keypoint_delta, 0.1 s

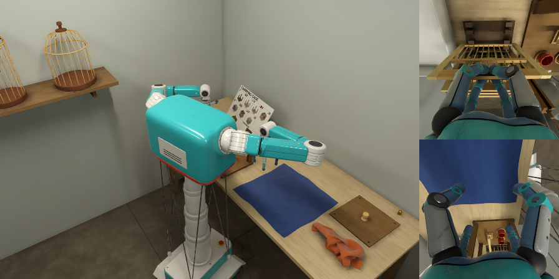R 276 1118 1318, 1 100 0, -96 1 28, 100, tips 0 -57 123, 56 0 123, 0 56 123, -56 0 123. L -51 1157 1819, 0 100 0, 98 0 -21, 8, tips 0 9 122, 9 0 122, 0 -12 122, -11 0 123. Base. Camera 1353, -1 59 81, 100 2 0

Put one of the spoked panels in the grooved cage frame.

R500500500504500499496500501t500500500i500500500m500500500r500500500 L500486500492501503506501499t500485491i480500486m500521487r522500486 B500500500
